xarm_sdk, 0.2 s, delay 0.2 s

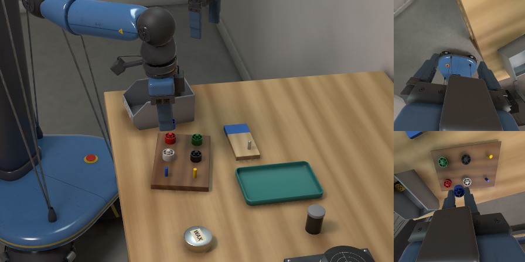R 624 -301 97, 8 5 -100, 49 -87 -1, 24. L 530 74 132, 5 -2 -100, 0 -100 2, 94. Camera 1172 -1301 902, -35 73 -59, 89 45 4
right.set_servo_cartesian([623.6, -301.3, 97.3, -179.6, -5.3, 29.2])
right.set_gripper_position(218)
left.set_servo_cartesian([529.7, 73.8, 132.4, 178.9, -3.1, 0.0])
left.set_gripper_position(850)

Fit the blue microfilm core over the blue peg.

right.set_servo_cartesian([654.1, -369.2, 85.6, -180.0, -5.9, 42.9])
right.set_gripper_position(174)
left.set_servo_cartesian([530.0, 73.3, 132.4, 178.9, -3.0, 0.0])
